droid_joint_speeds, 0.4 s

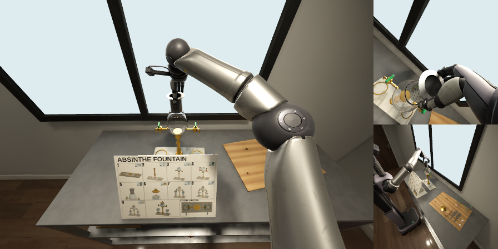R joints 125 8 76 57 100 76 -129, 604 43 435, -4 8 -100, 100 -3 -4, 65, tips 13 1 105, 17 81 106, 4 75 106, -10 76 103. Torso joints 827. Base. Head 0 41. Camera 136 -1 689, 76 0 -66, 0 -100 0

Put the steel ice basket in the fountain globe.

[-0.05, 0.16, -0.07, 0.37, -0.13, -0.23, 0.25, 0.39, 0.000, 0.000, 0.000, 0.000, 0.000, 0.000, 0.000, 0.000, 0.000, 0.000, 0.000, 0.000, 0.000, 0.000, 0.000, 0.000, 0.00, 0.00]
